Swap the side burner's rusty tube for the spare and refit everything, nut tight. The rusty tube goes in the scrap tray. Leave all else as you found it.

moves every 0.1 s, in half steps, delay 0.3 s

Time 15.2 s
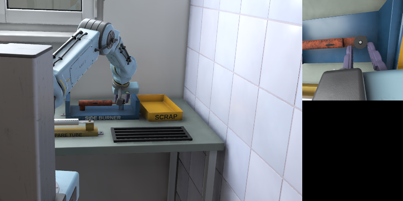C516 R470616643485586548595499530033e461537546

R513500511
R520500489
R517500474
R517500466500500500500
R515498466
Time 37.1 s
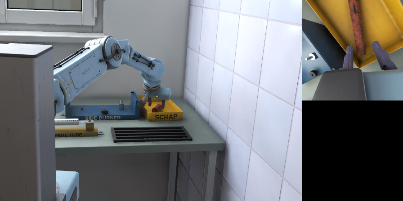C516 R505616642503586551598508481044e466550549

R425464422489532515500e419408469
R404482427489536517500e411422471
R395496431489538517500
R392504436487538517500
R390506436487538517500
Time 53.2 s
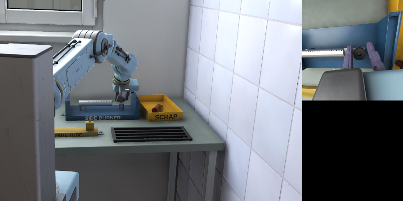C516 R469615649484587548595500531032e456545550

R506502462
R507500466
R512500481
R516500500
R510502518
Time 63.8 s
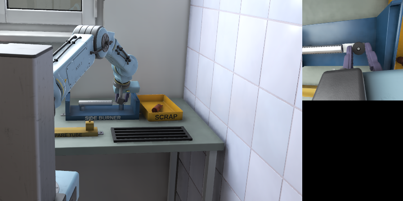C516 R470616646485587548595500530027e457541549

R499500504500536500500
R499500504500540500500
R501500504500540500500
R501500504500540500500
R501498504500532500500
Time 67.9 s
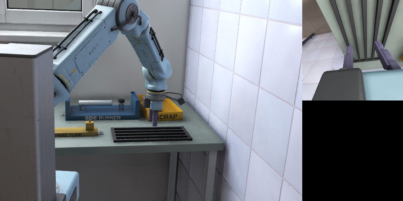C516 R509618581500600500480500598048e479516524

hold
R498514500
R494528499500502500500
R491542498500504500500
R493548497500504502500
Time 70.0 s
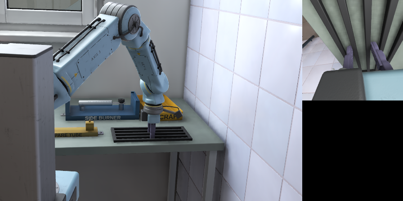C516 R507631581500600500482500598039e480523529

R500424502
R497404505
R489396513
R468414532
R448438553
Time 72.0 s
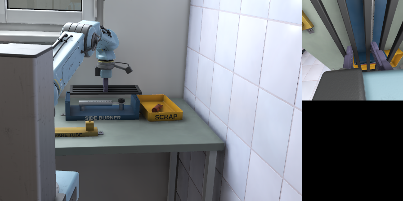C516 R458604631501600499482501598039e448540550

R502502502
hold
hold
hold
hold
hold
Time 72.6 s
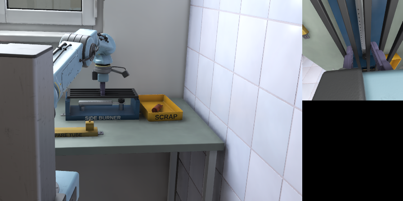C516 R456608634500600499482501598039e446549553

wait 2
R500494500504500499500
R502496500503500497500
R502498500503500495500
R500504502
R498504500
R496500499
R492498500
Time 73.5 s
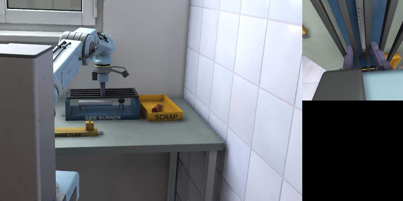C516 R456608634502600500482500598039e445547553

R494500501502500502500
R498504500501500504500
R500504500501500506500
R502504500
hold
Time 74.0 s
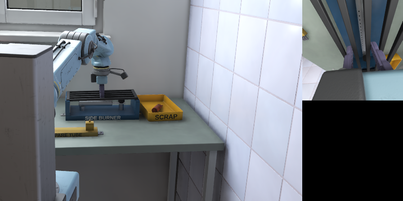C516 R455610634503600500482500598039e445547553

hold
R500500502502500500510
R500502502500500500509
R500498502
R502498500
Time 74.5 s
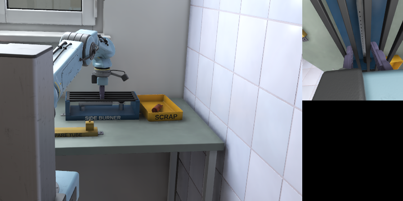C516 R455611633500600500482500598039e446548553

R501494496
R501486496
R502474498
R507456496
R518440490
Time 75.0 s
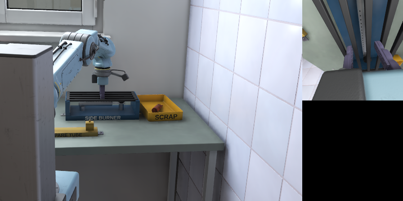C516 R455611633500600500482500598048e446547553

R539442475
R559450462
R570456458
R569460458
R563464461
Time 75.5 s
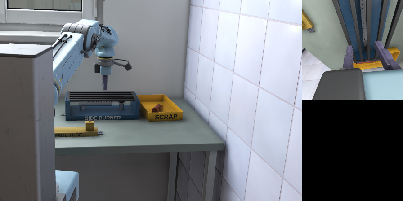C516 R460599630500600500482500598048e448539550

R556466465
R540476477
R524486487
R509496494
R503498497
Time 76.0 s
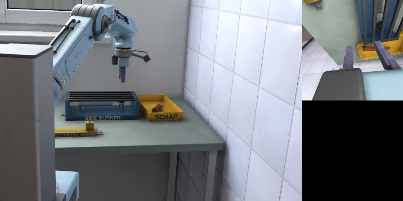C516 R478588619500600500482500598048e458525541

hold
hold
hold
hold
hold
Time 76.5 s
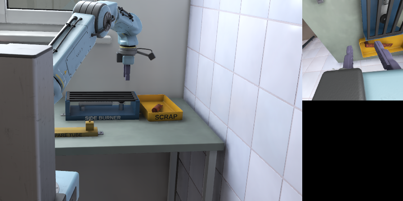C516 R481586617500600500482500598048e459523540

hold
R500502500
hold
hold
hold
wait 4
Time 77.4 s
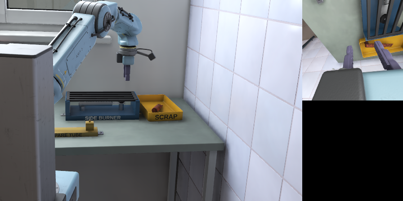C516 R481586617500600500482500598048e459524540

hold
hold
hold
hold
hold
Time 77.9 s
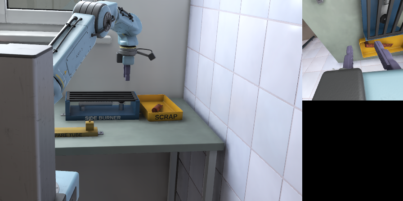C516 R481586617500600500482500598048e459524540

done
